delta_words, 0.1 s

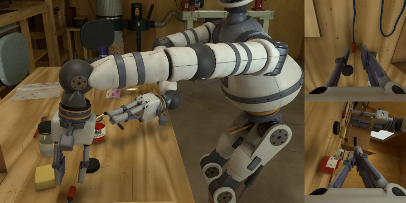R -107 364 711, -76 -2 -64, 20 -96 -19, 4. L -183 394 495, -17 99 -2, -98 -17 -8, 34. Camera 1209, 0 40 92, 100 0 0

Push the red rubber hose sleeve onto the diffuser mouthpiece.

R right 0 close 3 L left 3 down 24 near 1 cw 1 close 8
